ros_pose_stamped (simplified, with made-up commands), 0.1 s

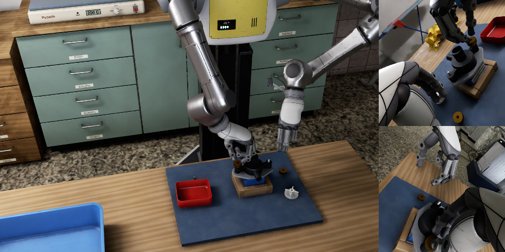R 606 -99 148, 0 0 -100, 15 99 0, 8, tips 17 39 134, 26 62 135, 7 64 137, -11 43 71. L 536 69 134, 0 0 -100, -93 38 0, 53, tips 13 -16 134, 25 -85 135, 7 -85 135, -11 -43 71. Base. Camera 1642 -366 1061, -80 9 -59, 13 99 -3
right_pose: {position: {x: 0.6059, y: -0.0987, z: 0.1476}, orientation: {x: 0.076, y: 0.997, z: 0.001, w: 0.002}}
right_gripper: {position: 0.0077}
right_thumb: {thumb_x: 0.0167, thumb_y: 0.0392, thumb_z: 0.1343}
right_index: {index_x: 0.0259, index_y: 0.0618, index_z: 0.1352}
right_middle: {middle_x: 0.0070, middle_y: 0.0644, middle_z: 0.1366}
right_ring: {ring_x: -0.0110, ring_y: 0.0435, ring_z: 0.0715}
left_pose: {position: {x: 0.5362, y: 0.0694, z: 0.1339}, orientation: {x: 0.559, y: -0.829, z: 0.001, w: 0.002}}
left_gripper: {position: 0.0534}
left_thumb: {thumb_x: 0.0129, thumb_y: -0.0157, thumb_z: 0.1337}
left_index: {index_x: 0.0254, index_y: -0.0852, index_z: 0.1355}
left_middle: {middle_x: 0.0066, middle_y: -0.0854, middle_z: 0.1352}
left_ring: {ring_x: -0.0107, ring_y: -0.0434, ring_z: 0.0711}
base: {forward: 0.0000, left: 0.0000, turn_left: 0.000}

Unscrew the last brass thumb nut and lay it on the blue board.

right_pose: {position: {x: 0.6053, y: -0.0980, z: 0.1478}, orientation: {x: 0.309, y: 0.951, z: 0.001, w: 0.003}}
right_gripper: {position: 0.0073}
right_thumb: {thumb_x: 0.0168, thumb_y: 0.0390, thumb_z: 0.1344}
right_index: {index_x: 0.0259, index_y: 0.0620, index_z: 0.1357}
right_middle: {middle_x: 0.0066, middle_y: 0.0629, middle_z: 0.1356}
right_ring: {ring_x: -0.0107, ring_y: 0.0433, ring_z: 0.0718}
left_pose: {position: {x: 0.5364, y: 0.0694, z: 0.1337}, orientation: {x: 0.559, y: -0.829, z: 0.000, w: 0.001}}
left_gripper: {position: 0.0531}
left_thumb: {thumb_x: 0.0128, thumb_y: -0.0156, thumb_z: 0.1338}
left_index: {index_x: 0.0253, index_y: -0.0854, index_z: 0.1355}
left_middle: {middle_x: 0.0066, middle_y: -0.0855, middle_z: 0.1352}
left_ring: {ring_x: -0.0107, ring_y: -0.0436, ring_z: 0.0709}
